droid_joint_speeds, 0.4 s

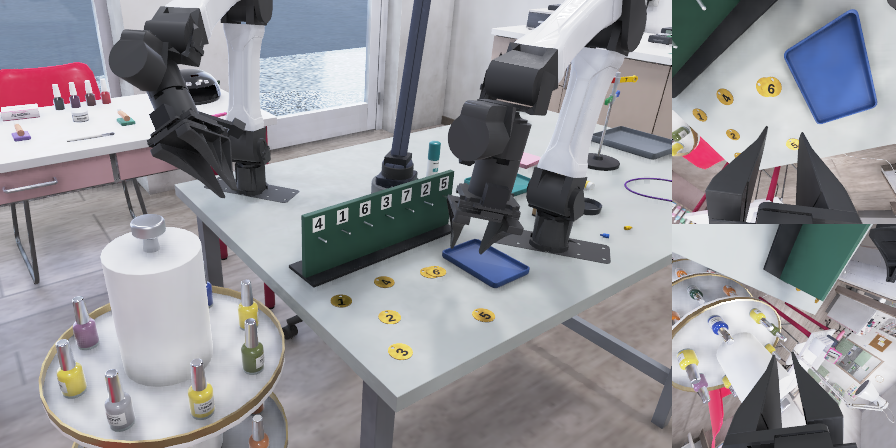R joints 6 -8 117 37 54 11, 360 -161 148, 39 63 -67, -25 78 58, 20. L joints 24 -14 128 54 89 39, 250 183 72, 18 -10 -98, -26 95 -15, 41. Camera 997 268 474, -83 -33 -46, -38 93 1

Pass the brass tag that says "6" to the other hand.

[0.47, 0.28, -0.30, -0.15, 0.10, 0.30, 0.73, 0.42, 0.54, -0.25, 0.18, 0.06, 0.32, 0.46]
